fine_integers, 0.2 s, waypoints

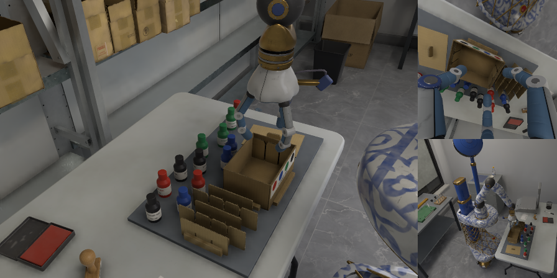R 405 79 737, 0 0 -100, -11 99 0, 70, tips 0 -50 147, 34 20 147, -34 20 147. Base. Camera 90 579 1147, 56 -59 -59, -73 -68 -3
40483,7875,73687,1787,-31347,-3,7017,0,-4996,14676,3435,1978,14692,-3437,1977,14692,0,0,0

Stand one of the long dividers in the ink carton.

40521,10620,71297,2097,-31376,-90,4901,0,-3896,14676,2329,1375,14691,-2331,1374,14691,-9,-1,1
